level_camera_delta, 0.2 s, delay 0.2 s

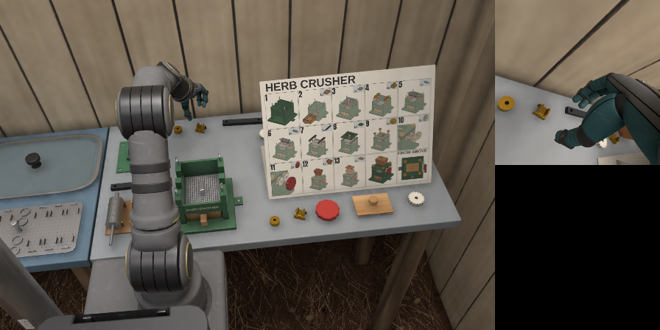R -186 845 957, 2 100 0, 45 -1 89, 47, tips 12 10 104, 18 69 105, 4 69 105. Base. Camera 956, -4 75 66, 100 5 0

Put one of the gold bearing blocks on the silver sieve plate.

R497536535500484502499t500500500i500500500m500499500 B500500500
